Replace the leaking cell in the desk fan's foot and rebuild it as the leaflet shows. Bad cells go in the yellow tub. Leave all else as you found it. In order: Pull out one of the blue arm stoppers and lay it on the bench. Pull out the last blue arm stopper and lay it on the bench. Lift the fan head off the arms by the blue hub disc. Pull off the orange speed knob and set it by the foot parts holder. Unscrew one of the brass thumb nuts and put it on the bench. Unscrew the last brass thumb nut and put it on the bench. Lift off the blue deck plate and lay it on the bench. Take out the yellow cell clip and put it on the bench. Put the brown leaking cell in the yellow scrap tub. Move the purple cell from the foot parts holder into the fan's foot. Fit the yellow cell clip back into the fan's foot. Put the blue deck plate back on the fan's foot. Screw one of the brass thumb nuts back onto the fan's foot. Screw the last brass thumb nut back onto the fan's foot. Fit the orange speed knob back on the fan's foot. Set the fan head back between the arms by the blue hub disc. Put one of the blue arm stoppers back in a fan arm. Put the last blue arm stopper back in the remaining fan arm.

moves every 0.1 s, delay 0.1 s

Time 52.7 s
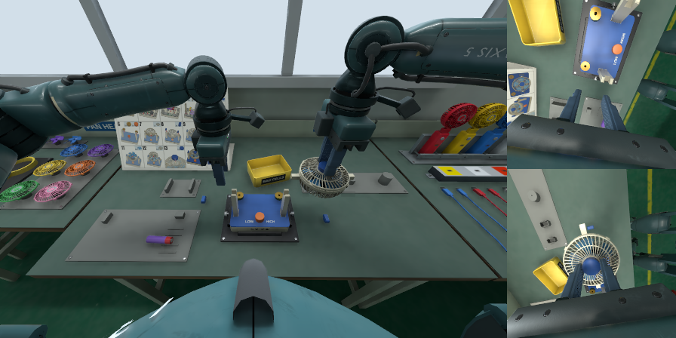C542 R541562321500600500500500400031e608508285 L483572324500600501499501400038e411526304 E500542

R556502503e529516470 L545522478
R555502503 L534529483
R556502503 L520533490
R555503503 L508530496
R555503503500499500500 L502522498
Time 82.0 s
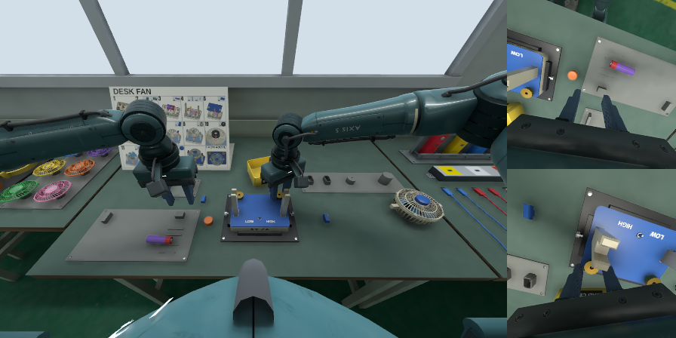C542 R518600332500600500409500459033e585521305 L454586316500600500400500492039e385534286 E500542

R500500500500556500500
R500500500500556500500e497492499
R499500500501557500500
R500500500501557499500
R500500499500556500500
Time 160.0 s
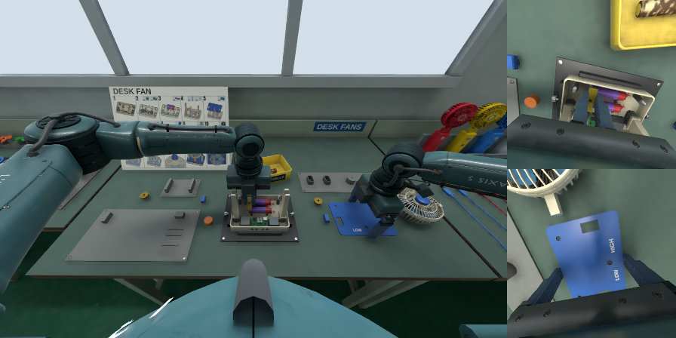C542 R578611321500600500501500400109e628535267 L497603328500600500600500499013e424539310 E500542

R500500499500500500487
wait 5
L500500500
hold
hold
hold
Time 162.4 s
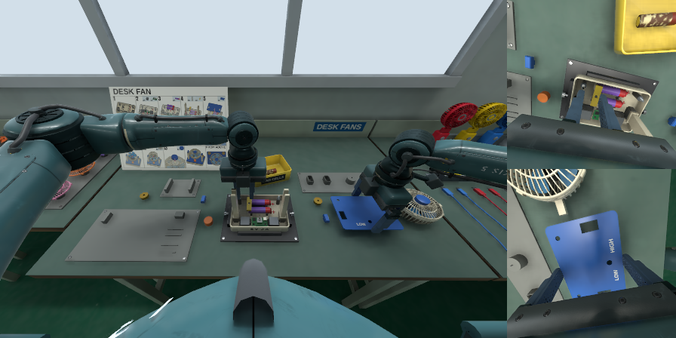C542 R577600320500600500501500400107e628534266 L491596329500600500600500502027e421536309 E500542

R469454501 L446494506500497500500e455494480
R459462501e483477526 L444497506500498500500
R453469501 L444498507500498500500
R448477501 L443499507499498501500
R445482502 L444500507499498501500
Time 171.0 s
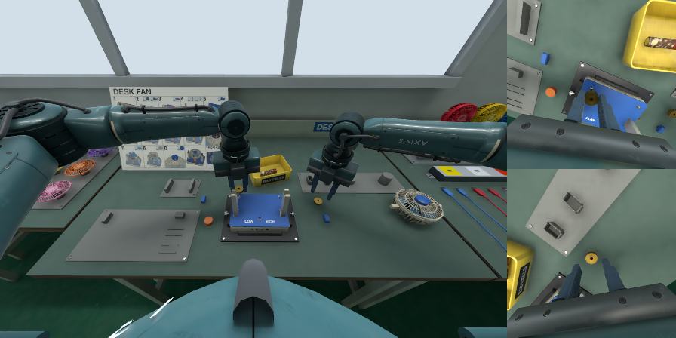C542 R550600334500600500582500443039e611533291 L489593331500600500598500518024e418534308 E500542

L500511500
L500507500
L500505500
L500503500
hold
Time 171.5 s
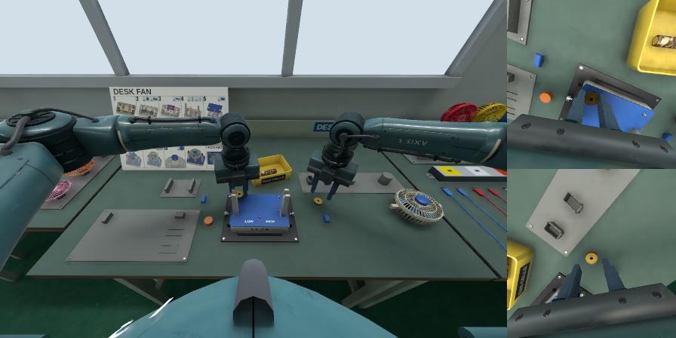C542 R550600334500600500582500443039e611533291 L489599331500600500598500518024e418537308 E500542

hold
L500501500500523500500
L500501500500545500500e500500500
L500501500500554500500
L500501500500555500500
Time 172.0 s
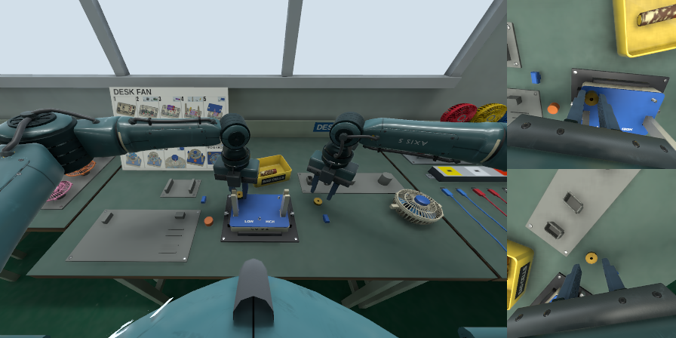C542 R550600334500600500582500443039e611533291 L489599331500600500597500477024e418537308 E500542

Re500501500 L500501500500555500500e500500500
L500501500500555500500
L500501500500556500500
L500501500500555500500
L500501500500555500500e501498500
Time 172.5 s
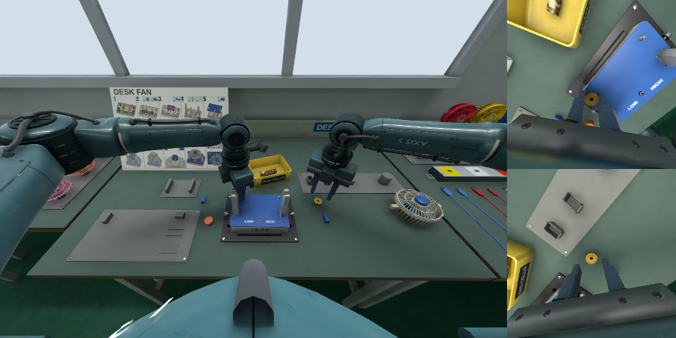C542 R550600334500600500582500443039e611533291 L489599331500600500532500405024e418537308 E500542

Re499496500 L500501500500554500500
L500501500500555500500
L500501500500555500500
L500501500500555500500
L500501500500555500500e500500500
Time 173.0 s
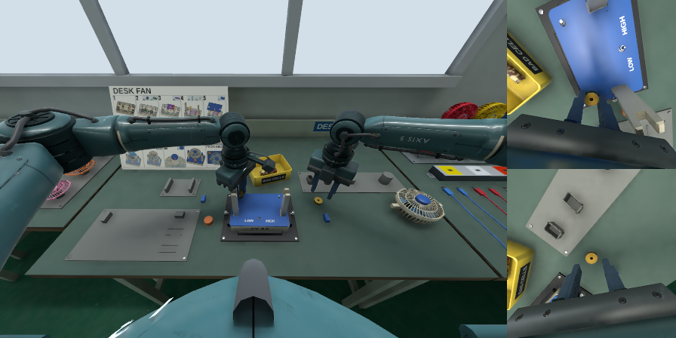C542 R550599334500600500582500443039e611531291 L489598331500600500438500422024e418537308 E500542

L500501500500555500500
L500501500500555500500
L500501500500555500500
L500501500500555500500e500500500
L500501500500556500500
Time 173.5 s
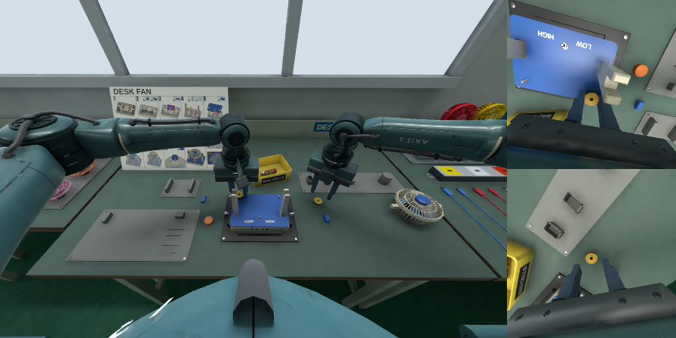C542 R550600334500600500582500443039e610531291 L489599331500600500400500509024e418538308 E500542

L500501500500556500500
Re500501500 L500501500500556500500e500499500
L500501500500551500500
L500501500500532500500
L500501500500513500500
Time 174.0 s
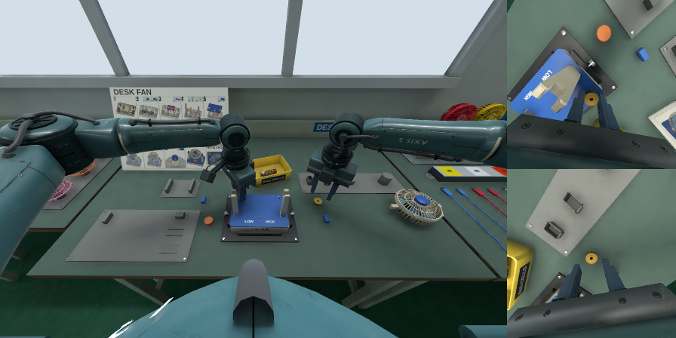C542 R550600334500600500582500443039e610531291 L489599331500600500450501587024e418538308 E500542

hold
hold
L500501500500476500510
L500501500500453500509
Re500501500 L500501500500443500500e500498500
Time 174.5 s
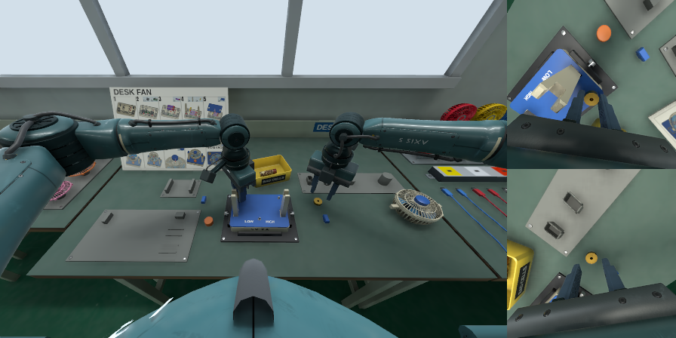C542 R550600334500600500582500443039e610531291 L489600331500600500436501577031e418538308 E500542

L500500500501443500500
L500499500500443500500
L500500500500443500500e500500500
L500500500500443500500
L500500500500443500500e501497500
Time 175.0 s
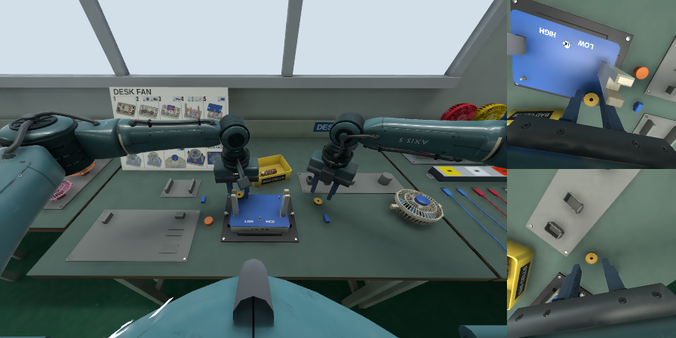C542 R550600334500600500582500443039e611531291 L489600331500600500401500484033e418538308 E500542

L500500500500444500500
L500500500500442500500
L501499500500443500500
L500500500500443500500e500498500
L500500500500444500500
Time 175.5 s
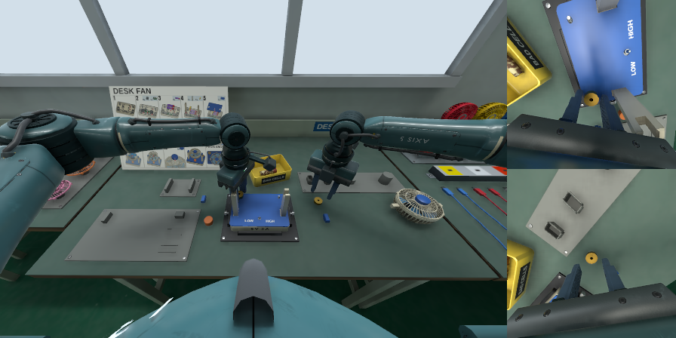C542 R550599334500600500582500443039e611531291 L489599331500600500464500407033e418537308 E500542

L500500500500444500500
L500501500500443500500e500500500
L500500500500443500500
L500500500500443500500e500498500
L500500500500443499500
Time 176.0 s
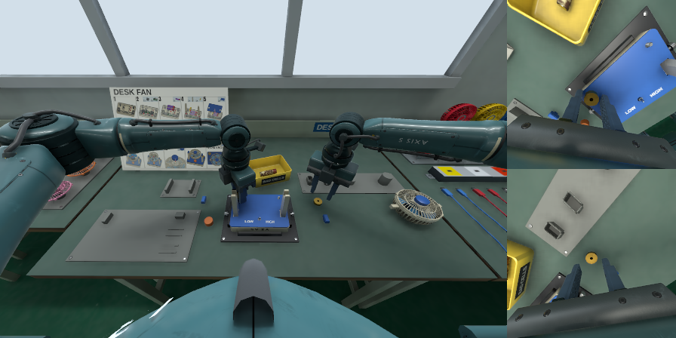C542 R550600334500600500582500443039e611531291 L489600331500600500561500421033e418538308 E500542

Re500501500 L500500500500443499500e500498500
L500500500500443500500
L500500500500443500500
L500500500500443500500e501497500
L500500500500443500500
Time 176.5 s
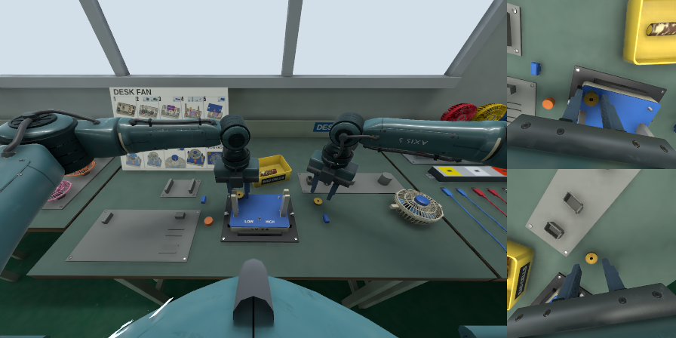C542 R550600334500600500582500443039e610532291 L489600331500600500599500513033e418537308 E500542

L500499500500443500500
L500499500500444500500
L500500500500443500500
L500500500500443500500e500497500
L500500500500447500500
